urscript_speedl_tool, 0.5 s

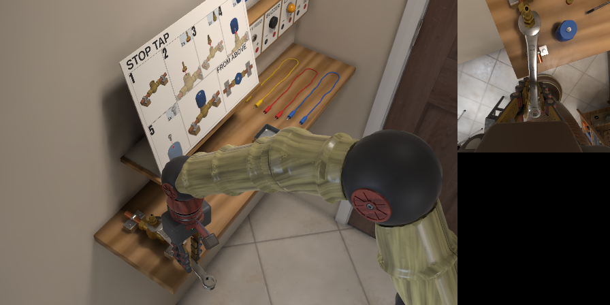R -61 958 554, 0 100 -1, 76 0 65, 18. Camera 1040, 2 74 67, 100 -3 0

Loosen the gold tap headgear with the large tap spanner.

speedl(in_tool([0.009, -0.002, 0.000, 0.00, 0.00, 0.00]), a=5)
rq_move(238)
